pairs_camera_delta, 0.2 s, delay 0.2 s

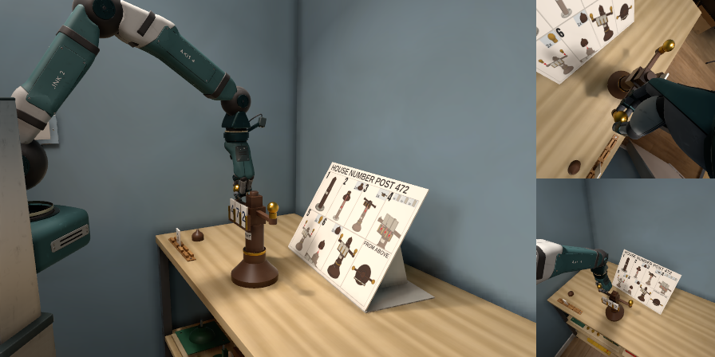R -81 27 1091, -24 68 69, 31 73 -61, 18, tips 15 28 125, 24 60 125, 7 61 124. Base. Camera 1278, 0 -98 -19

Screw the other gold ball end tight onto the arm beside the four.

position x=+1 y=+0 z=+1 rotation rx=-0.1 ry=-14.6 rz=-2.8 grip=+12 thumb thumb_x=+0 thumb_y=-6 thumb_z=+0 index index_x=+0 index_y=+8 index_z=+0 middle middle_x=+0 middle_y=+7 middle_z=+0 | base forward=+0 left=+0 turn_left=+0.0
